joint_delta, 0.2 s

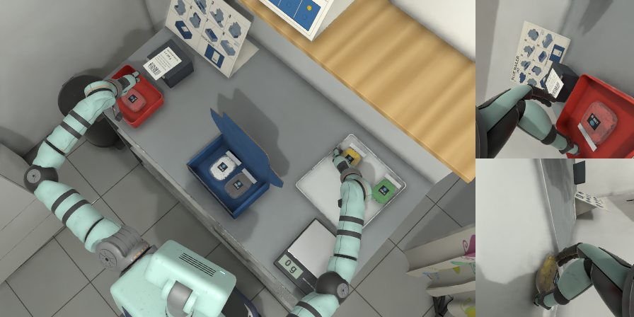R joints 82 22 -43 44 86 -50 -55, 762 -36 16, 58 -6 -81, 16 99 4, 63, tips 12 4 105, 18 78 106, 3 81 106. L joints -30 87 47 94 93 -64 9, 436 652 122, 3 38 -93, -100 1 -3, 76, tips 13 5 104, 18 -83 105, 3 -84 105. Torso joints 159. Base. Camera 195 -138 1511, 21 24 -95, 69 -73 -3

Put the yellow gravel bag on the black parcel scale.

R500499500498501500498482t502519499i500485500m500494500 L500500500500500500500501t500500500i500500500m500500500 B500500500
